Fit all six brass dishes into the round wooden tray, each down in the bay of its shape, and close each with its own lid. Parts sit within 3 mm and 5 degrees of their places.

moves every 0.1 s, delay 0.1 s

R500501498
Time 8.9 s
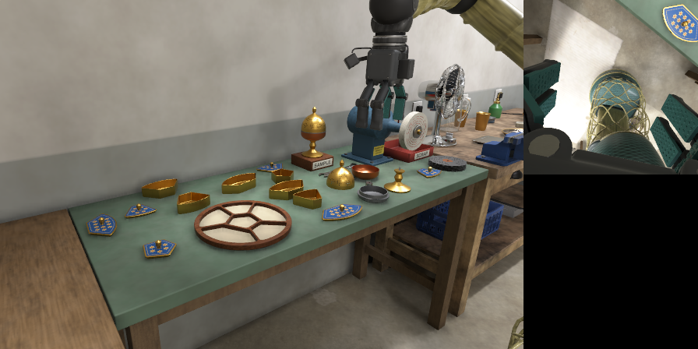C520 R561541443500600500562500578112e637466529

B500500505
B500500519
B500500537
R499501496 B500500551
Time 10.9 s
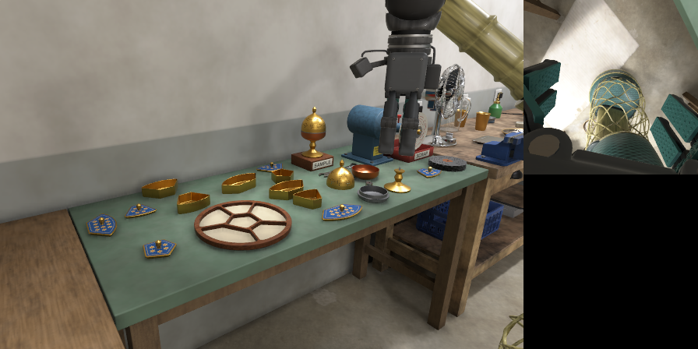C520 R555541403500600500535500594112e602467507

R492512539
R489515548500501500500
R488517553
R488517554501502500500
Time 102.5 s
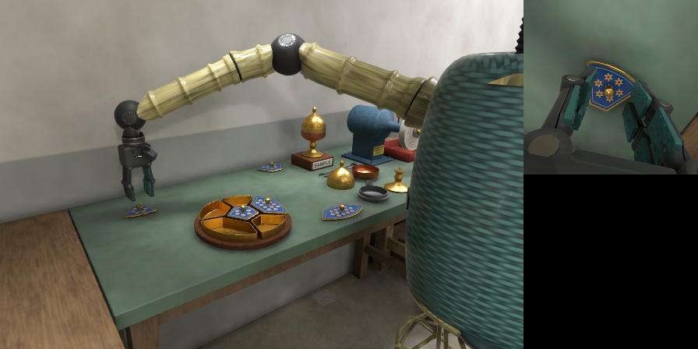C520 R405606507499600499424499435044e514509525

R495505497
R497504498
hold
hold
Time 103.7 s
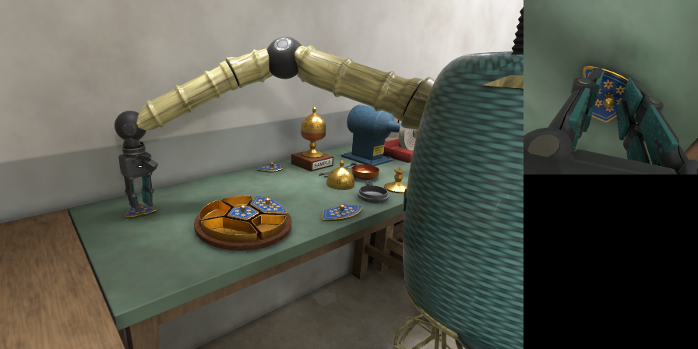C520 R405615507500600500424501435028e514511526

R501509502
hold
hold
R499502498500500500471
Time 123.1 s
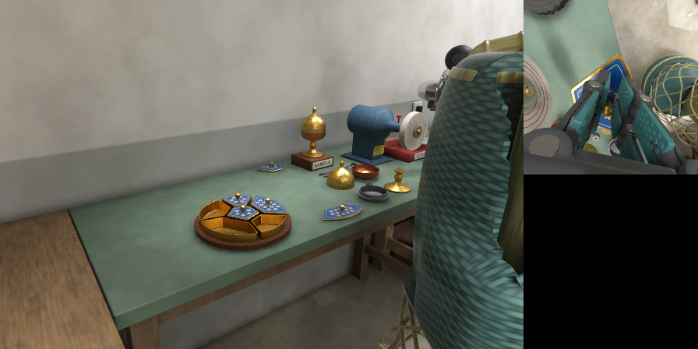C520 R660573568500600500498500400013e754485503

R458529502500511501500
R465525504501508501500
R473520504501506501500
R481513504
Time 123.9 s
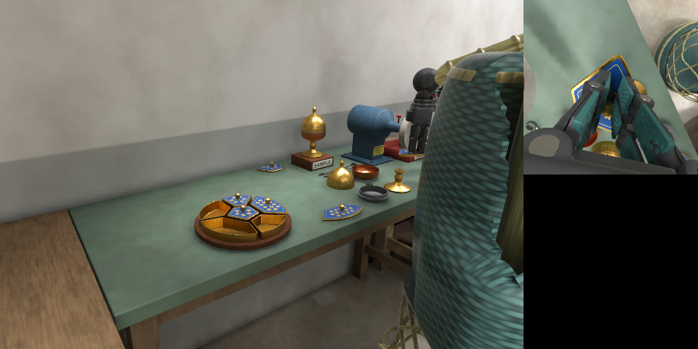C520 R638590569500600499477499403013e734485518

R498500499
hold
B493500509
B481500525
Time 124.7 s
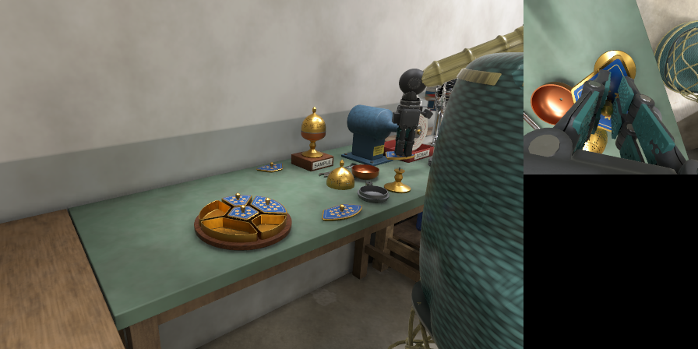C520 R619589558499600500489499401013e720485519

R500499499 B457498559
B463498548
B473499535
R501501500 B487500517
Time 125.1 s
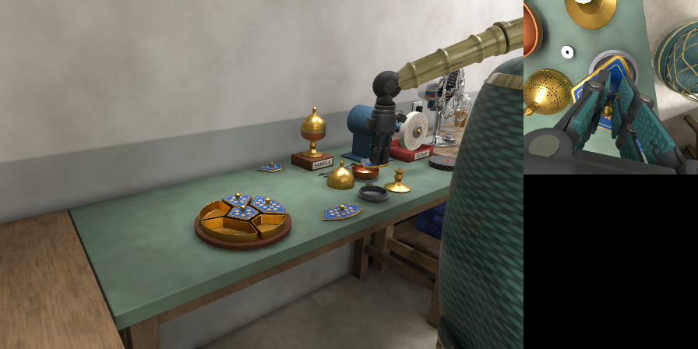C520 R593589537500600500506500400013e700485517

B496500509
R501501501 B499500515
B500500528
R496499497 B501500542
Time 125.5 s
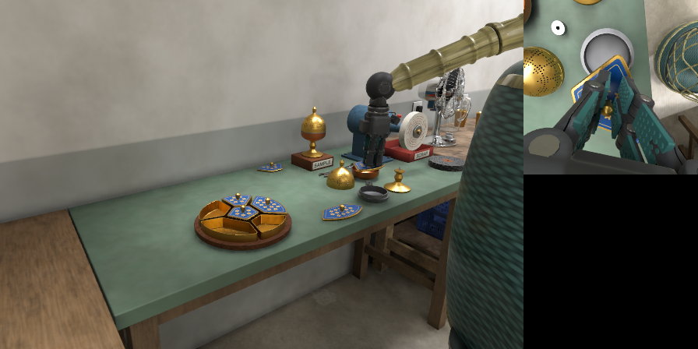C520 R587590533499600499511499401013e694485517

B501500553
R498501499 B500500562
B500500569
R499499497 B501500573
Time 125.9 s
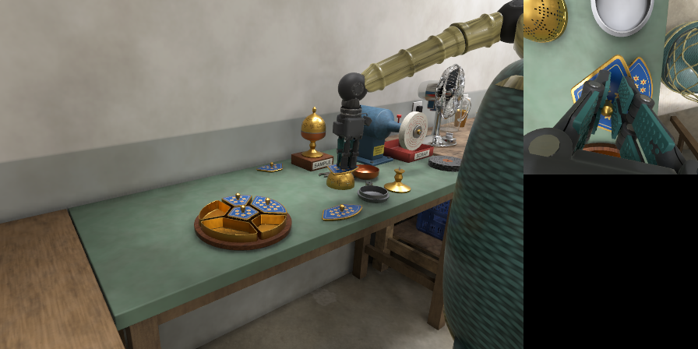C520 R562590525500600499526499404013e670485526

R498500498 B501500574
B499500574
B499500569
B500500561
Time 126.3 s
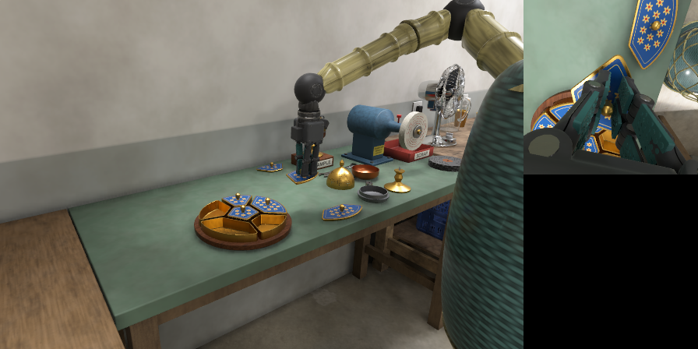C520 R527589504500600501547500412013e635486534

B501500551
B500500541
R499500497 B500500529
B500500515
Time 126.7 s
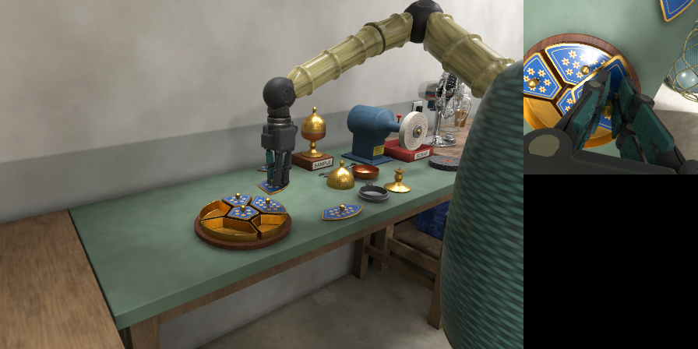C520 R508590490500600499561500421013e610487534

R503501503
hold
hold
hold
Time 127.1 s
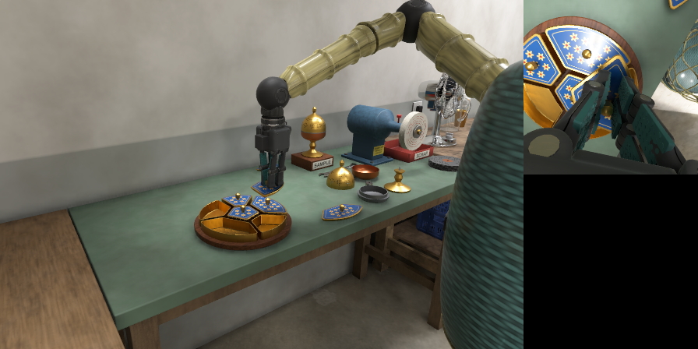C520 R506589487500600499563500422013e607487534

hold
R500501499
R500505495500502500500
R501511489500504500500
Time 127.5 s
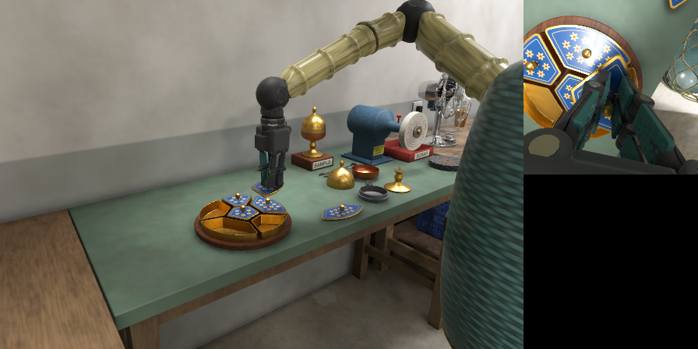C520 R506589487500600499563500422013e607487534

R501521483500506500500
R501529479500507500500
R501532481500506500500
R500529487500504500500
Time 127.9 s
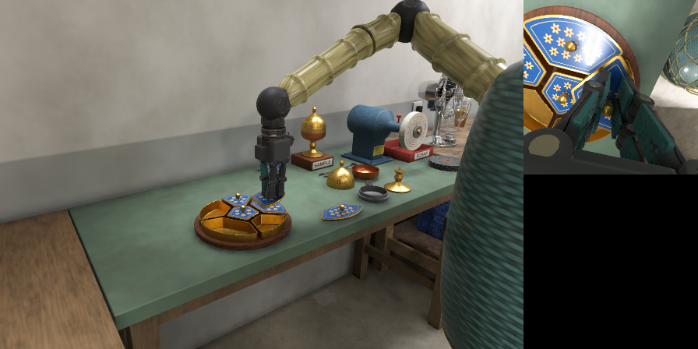C520 R506596481500600500556500417013e601487532

R500521494500503501500
R501513498
R500507499500500500500
hold
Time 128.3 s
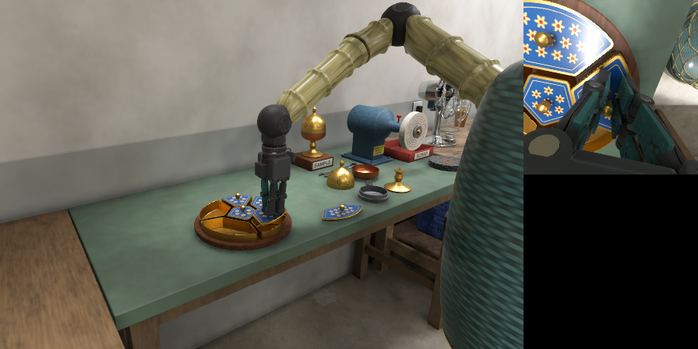C520 R506605477500600500552500415013e596489532

R499503499
hold
hold
hold
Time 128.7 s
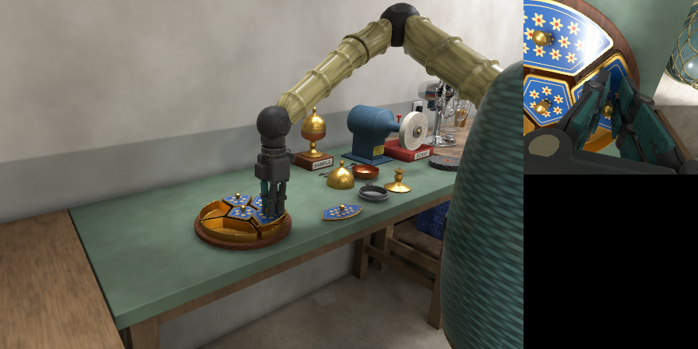C520 R506605477500600500552500415013e596490531

R500503500
R500504500
R500505501
R500505501
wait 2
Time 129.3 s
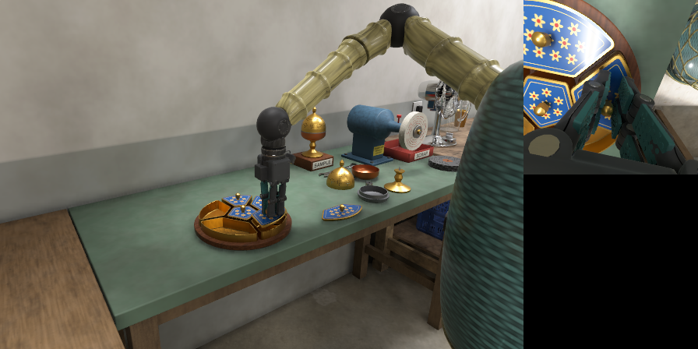C520 R506606477500600500552500415013e596490532

R500503498
R500504497
R500506498
R500507499
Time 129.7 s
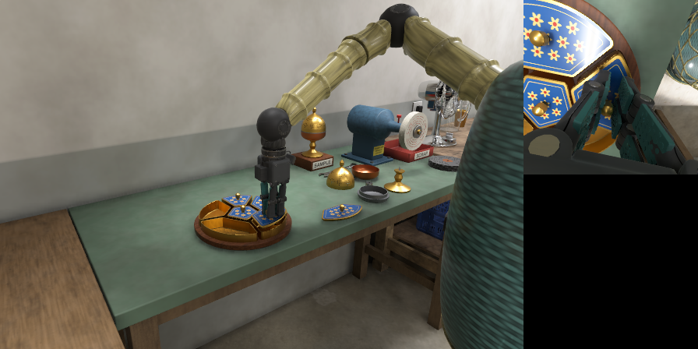C520 R506607477500600500552500415013e595490531

R500508500
R500508500
R500507499
R500505499
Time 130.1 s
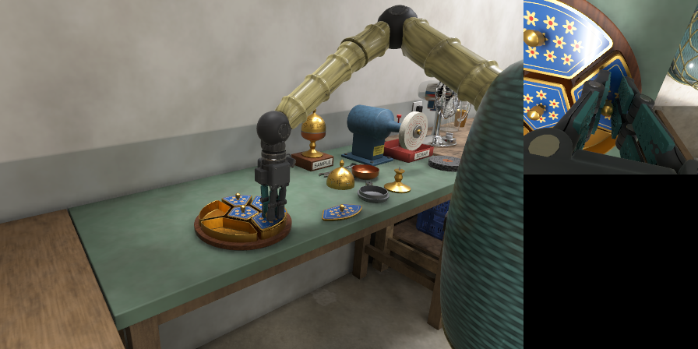C520 R506609477500600500552500415013e594491531

hold
hold
R500503500500500500514
R499503500500500500505
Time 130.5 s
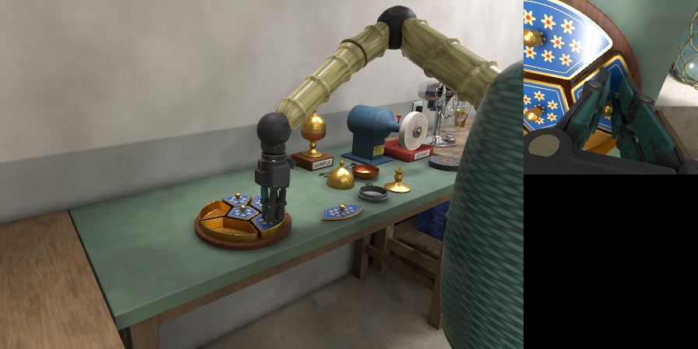C520 R506609477500600500552500415013e594491531

hold
R500503499
R500502499500500500527
R500496500
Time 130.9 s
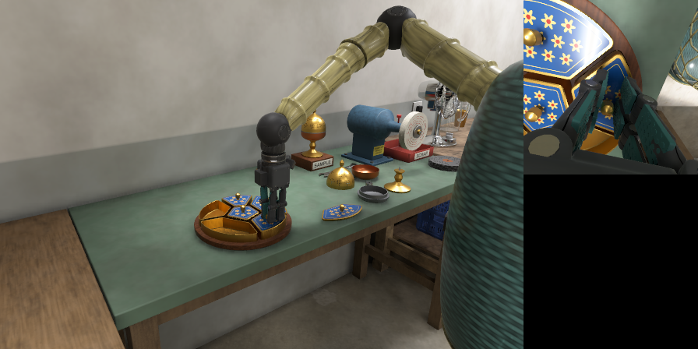C520 R506610477500600500552500415019e594492531

R502488501
R510480505500498500500
R520476511500496500500
R534480520500494500500
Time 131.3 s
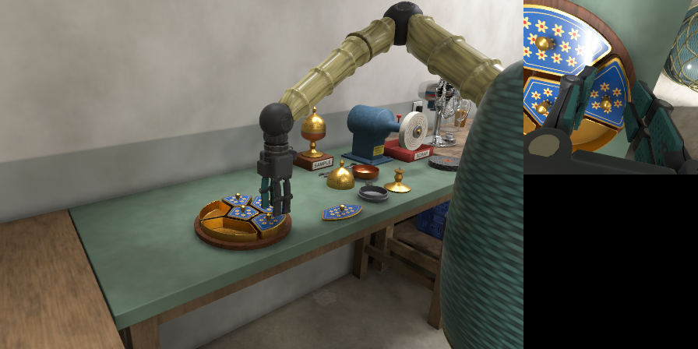C520 R509602478500600500554500416045e598489532

R545488527500492500500
R551496530500491500500
R552501530500491499500
R551504531501491499500
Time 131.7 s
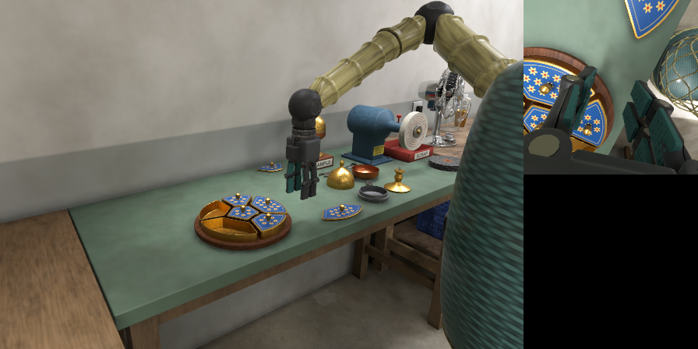C520 R529596490499600500564500423045e622488539

R551507531501491499500
R552511531501491499500
R550515529500491499500
R541519524500493499500e552529505
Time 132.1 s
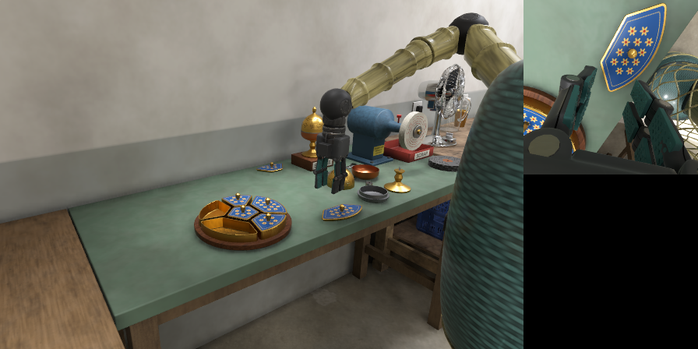C520 R551599503499600500574501433045e652496544

R530521518501495499500
R517520510501496499500
R507516504
R502510501
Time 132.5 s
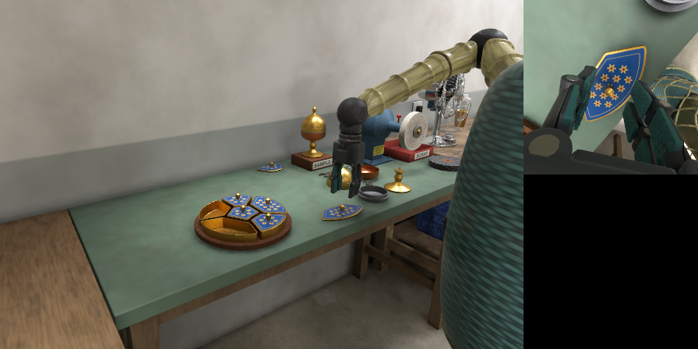C520 R562606510499600500579501438045e669506546

R500505500
hold
hold
R499502499
hold
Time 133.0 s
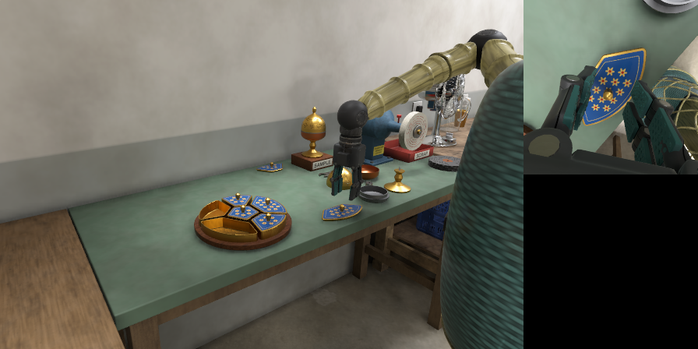C520 R563607510499600500579501438045e669507546

R499502499
R498502499
hold
hold
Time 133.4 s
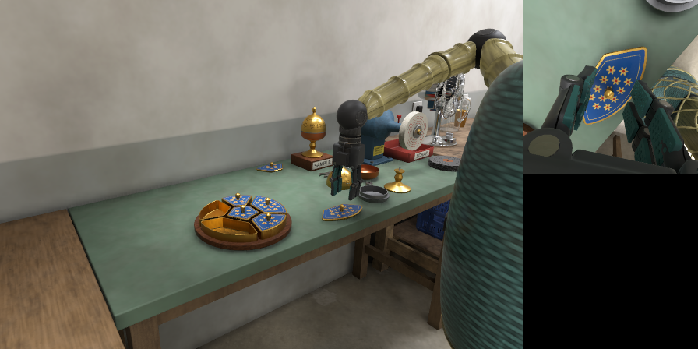C520 R562607510499600500579501438045e668506546

hold
R501510499500500500483
R502518498
R501524498500500499500
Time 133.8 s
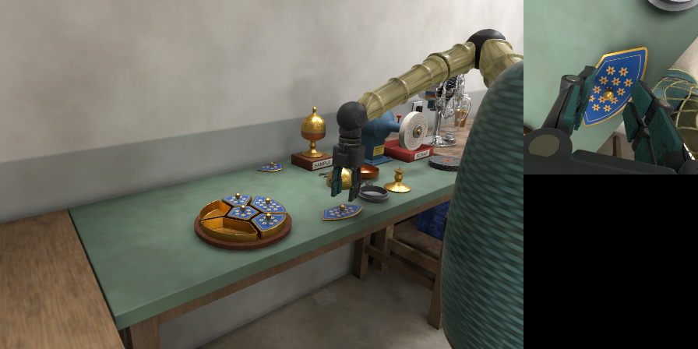C520 R562609510500600500579501438039e668507546

R500525499
R500520499
R501513499
R500507500
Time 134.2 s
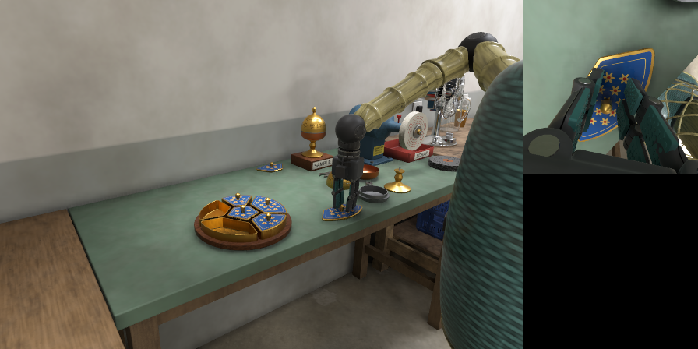C520 R563617509501600500579500438028e664509548

hold
hold
R500503499500500500472
hold
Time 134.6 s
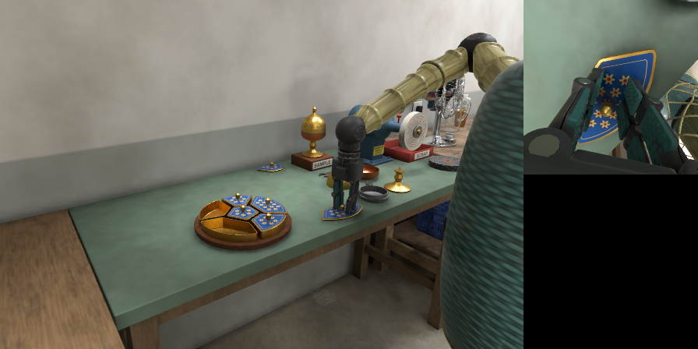C520 R563618510500600500579500438028e664509548

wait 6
R500503500
hold
hold
R501496500
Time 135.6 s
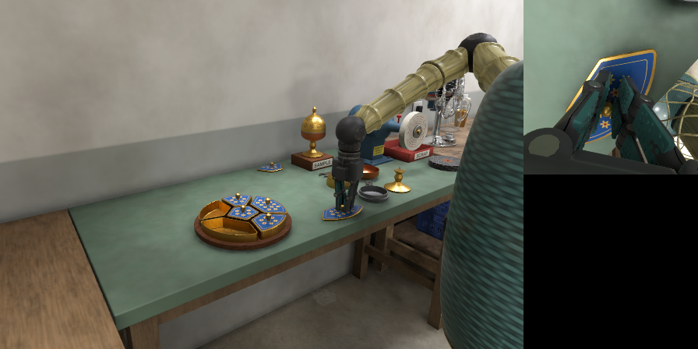C520 R563618510500600500579500438013e664509548

R499487499
R489476493500504500500
R477469487500508500500
R462471481500512499500e460474496
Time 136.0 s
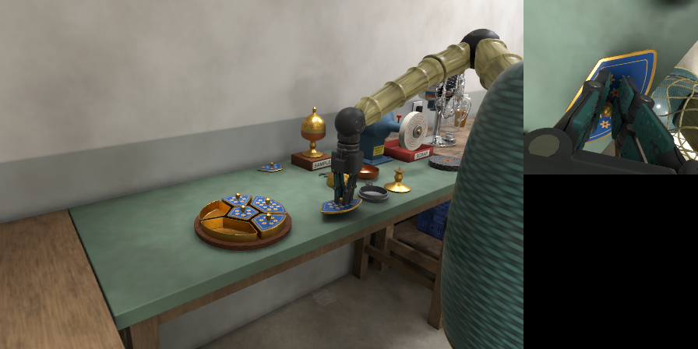C520 R560610508500600500576500435013e664506547

R453478476500516500500
R448485473499518500500
R446489472499518501500
R445492472500519501500
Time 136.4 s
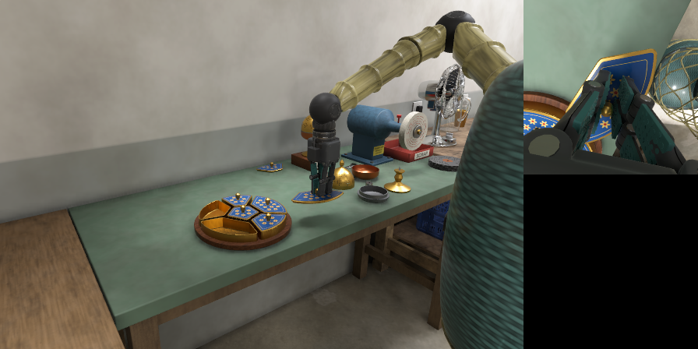C520 R539600498501600500558499419013e641494544

R445494472500519501500
R445497471500519501500
R444498471499519501500
R444501472499519501500
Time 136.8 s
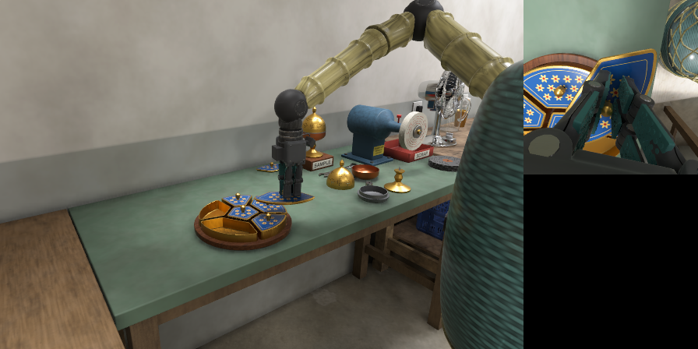C520 R515596485501600500532500405013e613486535

R445504472500519501500
R447509473500518501500
R451512475500517502500
R461518481500513502500
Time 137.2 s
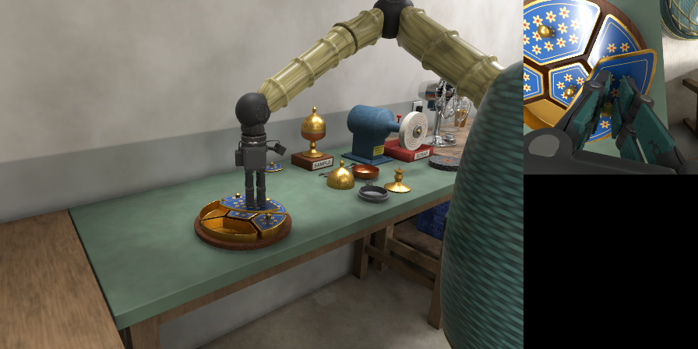C520 R492598473502600499505499400013e588484524

R472521487500509501500
R485519493500506501500
R494514498
R499509500
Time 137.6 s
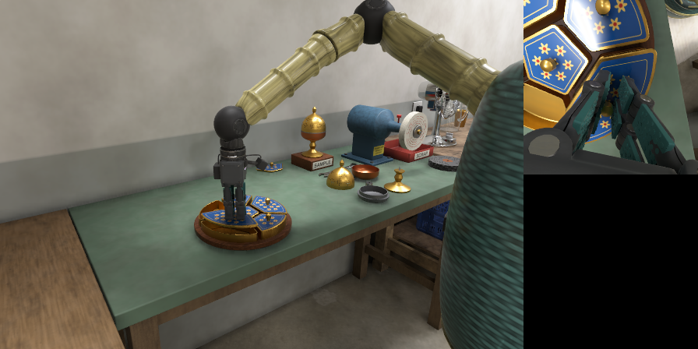C520 R481604468501600500492500400013e574488517

R500505501
hold
hold
hold
R500505501501501500500
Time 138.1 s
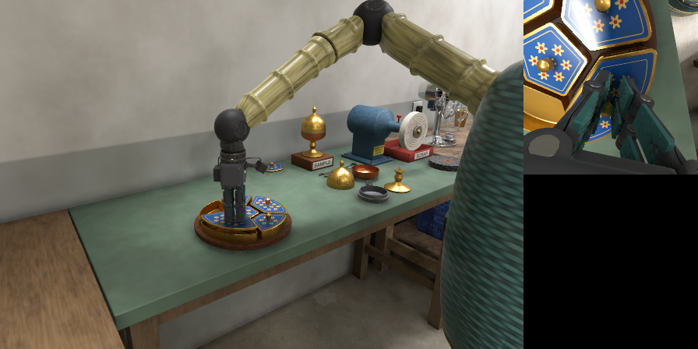C520 R481606468500600500492500400013e573488517

R500508501
R499508500
R500508500
R500507500
